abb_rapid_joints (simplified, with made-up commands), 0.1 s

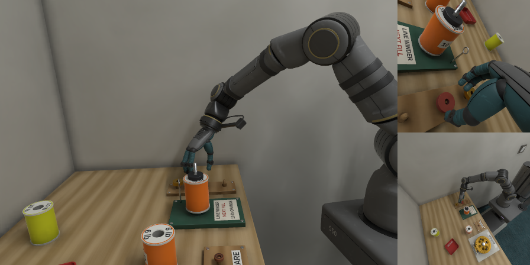R joints 26 29 -25 96 56 61 -105, 444 -249 61, 0 0 -100, 89 46 0, 45, tips 12 10 104, 20 68 105, 5 68 105. Torso joints 506. Base. Camera 520 452 366, -11 -96 -27, -99 13 -6
MoveAbsJ [26.1,28.6,-25.1,95.6,56.2,61.4,-104.6], v10, fine, tool0;
g_MoveTo 45.3;
Set_thumb [12.3,10.5,104.4];
Set_index [20.1,68.3,105.2];
Set_middle [5.4,68.5,105.3];
Set_torso [506.1];
Set_base [0.0,0.0,0.0];

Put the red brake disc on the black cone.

MoveAbsJ [26.2,28.9,-24.8,95.9,56.7,60.9,-105.2], v20, fine, tool0;
g_MoveTo 45.6;
Set_thumb [12.5,10.5,104.3];
Set_index [20.1,68.0,105.2];
Set_middle [5.4,68.0,105.2];
Set_base [-0.1,-0.1,0.0];
